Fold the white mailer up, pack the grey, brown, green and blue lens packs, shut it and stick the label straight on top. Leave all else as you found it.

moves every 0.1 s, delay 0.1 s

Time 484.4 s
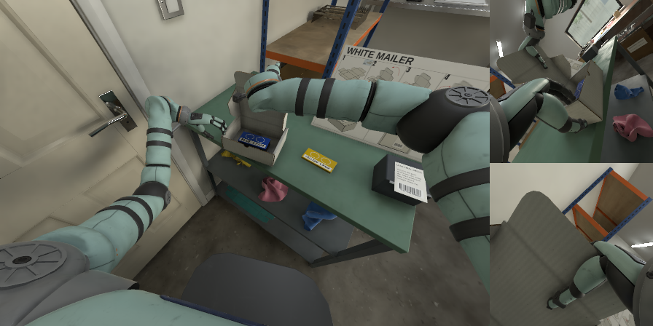C555 R519573381518579558524439576081t513490603i518589604m503589605e569541298 L471608364545589502411545497042t513487604i518434605m503431605e434604298

R499519495505500498500 Lm501507501
R499520498506500498500t501500500
R501516501508500497500e494511501 Lm501508500
R503513503510500497500
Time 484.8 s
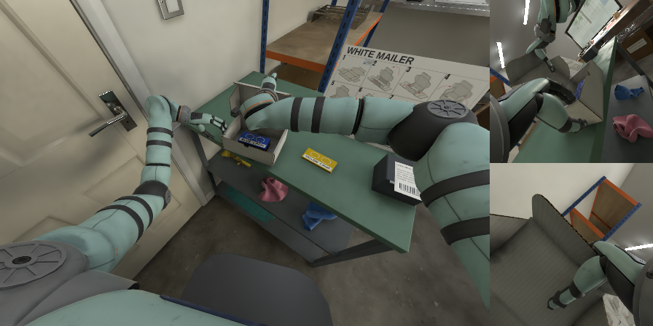C555 R518579378520574564522433571081t512490603i518589604m503589605e568546298 L471608364546589502411546497041t513487604i518435605m504432605e433604298

R502510502508500498500
R500508498505500499500 L501505499m500508500
R498499488498500501500
R494490478490500503500
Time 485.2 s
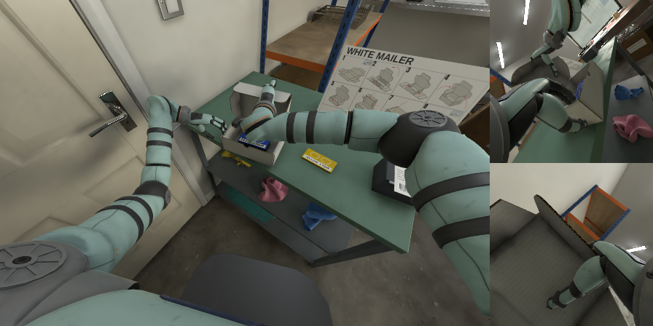C555 R518583377521568570520427565081t513490603i518589604m503589605e567550298 L471608364546589502411546498041t513487604i518435605m504433605e434604298

R492486473487500504500e507489499 Lm500509500
R492485473486501504500e503487500
R493480479483501505500
R495473486480500506500
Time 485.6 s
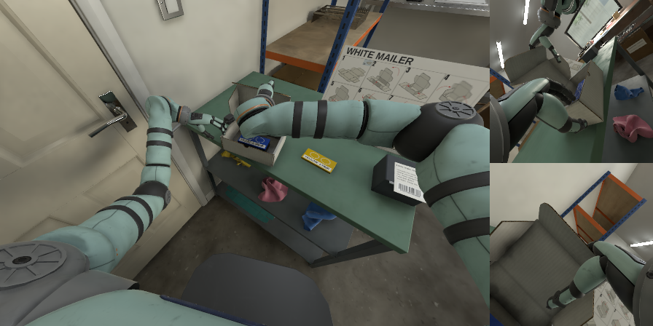C555 R514578366517582555525443578081t513490603i518589604m503589605e570546297 L471608364545589502411546498040t513487604i518435605m504433605e433604298

R499465495477500507500 Lm500509500
R502461503475500507500
R502459506475500507500
R502461506477500508500 Lm500510500
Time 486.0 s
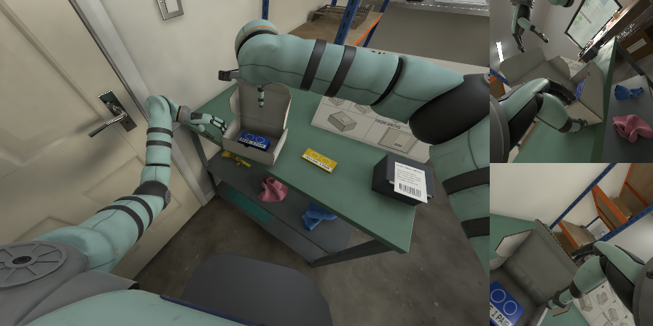C555 R513563364507597522529477593081t513490603i518589604m503589605e570537297 L471608364545589502411545498040t513487604i518435605m504433605e433604298

R501476503486500505500
hold
hold
hold
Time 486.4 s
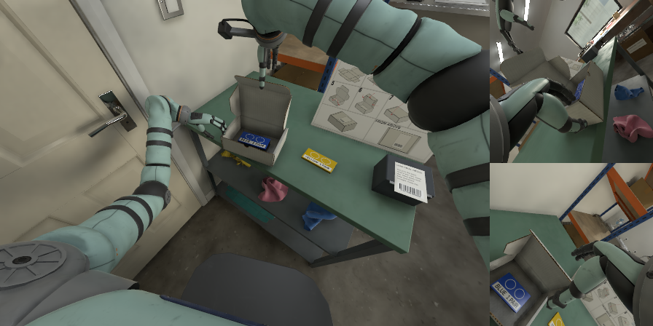C555 R513555364502600505529495595081t513490603i518589604m503589605e564530296 L471608364546589502411546498040t513487604i518435605m503434605e433604298

hold
R501499500
R500499501
R500499502
hold
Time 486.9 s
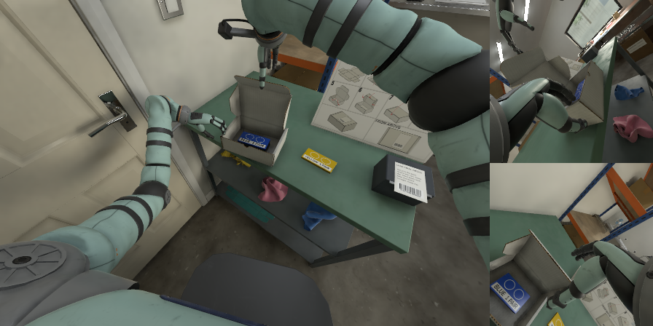C555 R513555364502600505530495595081t513490603i518589604m503589605e564530296 L471608364546589502411546498040t513487604i518435605m503434605e433604298

hold
hold
hold
hold
hold
hold
hold
hold
Lm501510499
hold
hold
hold
hold
hold
Lm500509499
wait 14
Lm500509500
R501500500t500505501i500496501m500498500
R506502509498500501500t499513502i500489501m500492500
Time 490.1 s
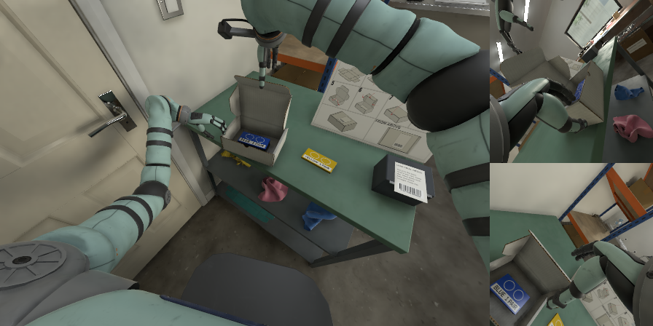C555 R513555365502600505530495595081t513490603i518589604m503589605e564530296 L471608364545589502411546498040t513487604i518435605m503434605e433604297

R512504522495500502500t499518501i500485501m500488500
R515506529493500502500i500487500m500488500
R516506529493500502500t500505500i500495500m500488500
R513507522494500502500t500503500i500496500m500495500
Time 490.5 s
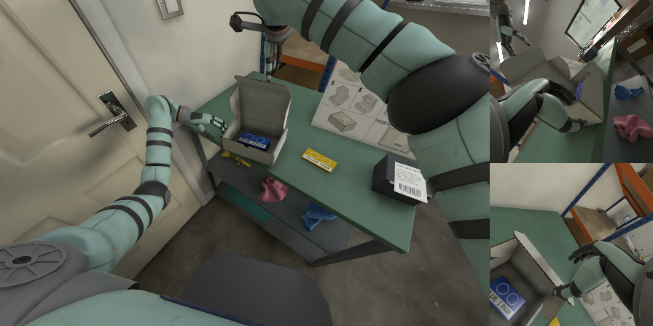C555 R518557374499600496530504595056t512507604i518573605m503577605e558531297 L471608364545589502411545498040t513487604i518435605m503434605e433604298

R508508514494500502500t500501500m500495500
R503510504494500502500t500506500i500497500m500501500
R498511494494500502500t500501500i500499500m500499500
R495509490495500502500m500499500
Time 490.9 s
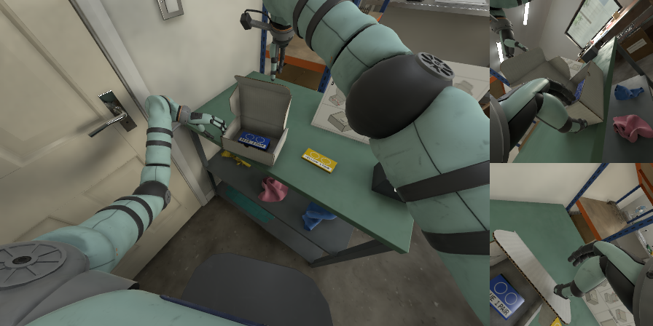C555 R521562378496599486529515594049t512509604i518570605m503572605e543530295 L471608364546589502411546498040t513487604i518435605m503434606e433604297

R495508488497500501500t500498500
R496508486 Lm500510499
R496508486
R495508486
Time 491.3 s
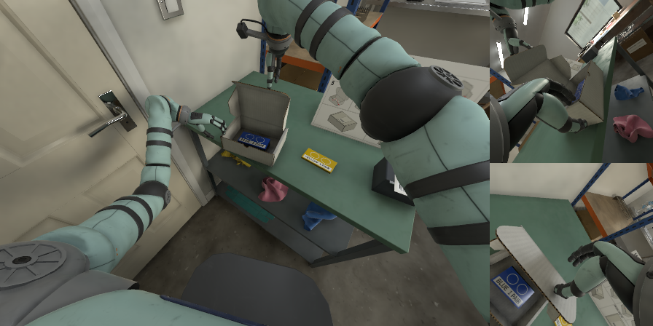C555 R518565373494598482529519594049t513509604i518570605m503571605e550534297 L471608364546589502411546498040t513487604i518435605m503434605e433604297

R494508486t500499500
R494509487501500500500t500498500 Lm501509499
R494510488503500499500
R495511488504500499500
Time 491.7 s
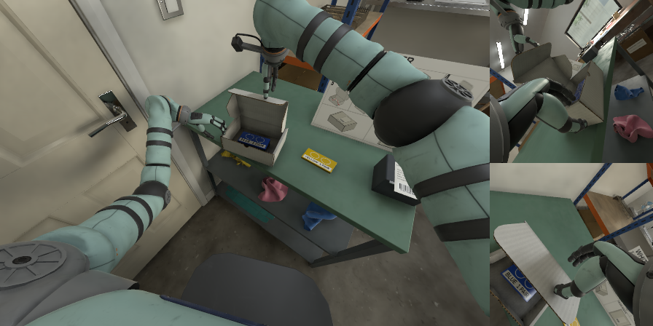C555 R515569368495599484529517594050t513508604i518570605m503571605e558538298 L471608364546589502411546498040t513487604i518435605m503434605e433604297

R495511488505500499500
R495511489506500498500
R495512489506500498500
R495512490506500498500
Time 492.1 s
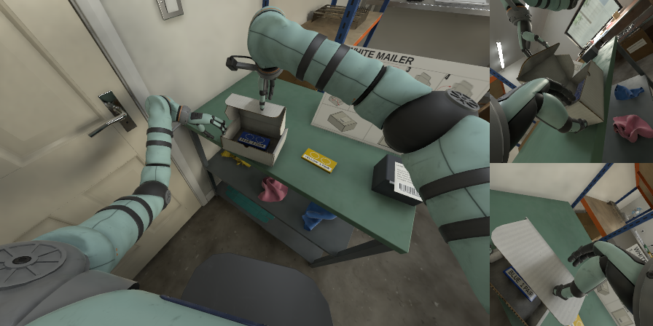C555 R513575363497600493530507595052t513506604i518570605m503571605e564542298 L471608364545589502411546498040t513487604i518435605m504434605e433604297

R497514492507500497500t500501501
R498515494508500497500t500502501 Lm500509500
R498516494508500498500t500504501
R498516496507500498500t500505500
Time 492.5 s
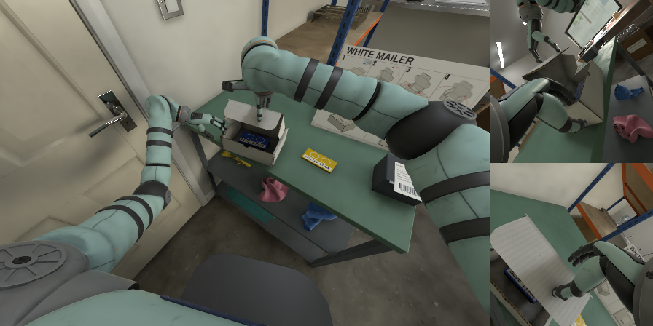C555 R511581360501600504530495595054t513504605i518570605m503571605e568546298 L471608364545589502411546498040t513487604i518435605m503434605e433604298

R500516498504500498500t500506500
R501517500
R501518501t500503500
R501513501t500503500
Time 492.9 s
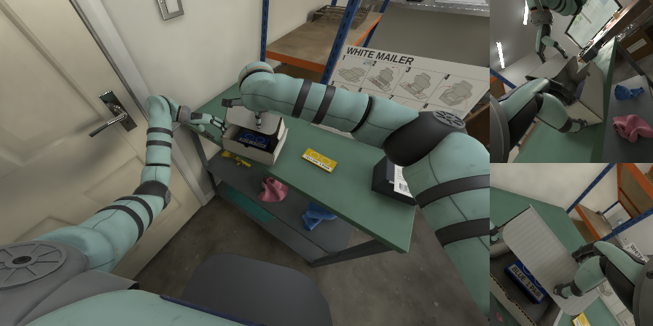C555 R511588359503600509530490595051t513508605i518572605m503571605e569550298 L471608364546589502411546498040t513487604i518435605m503434605e433604298

R501506501i500498500m500499500 Lm501510499
Rt500507500i500495500m500498500
hold
hold
